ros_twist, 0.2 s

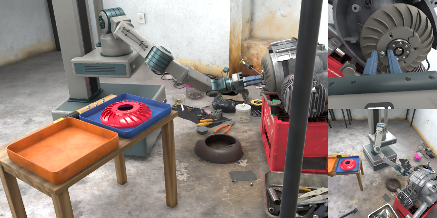R 760 13 372, 97 11 20, -9 -61 79, 21. Base. Camera 746 -1589 952, -25 87 -42, 97 25 -6

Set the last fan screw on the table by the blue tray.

twist: {linear: {x: 0.005, y: 0.002, z: 0.002}, angular: {x: 1.41, y: 0.18, z: 0.31}}
gripper: {position: 0.021}
cmd_vel: {linear: {x: 0.000, y: 0.000}, angular: {z: 0.00}}
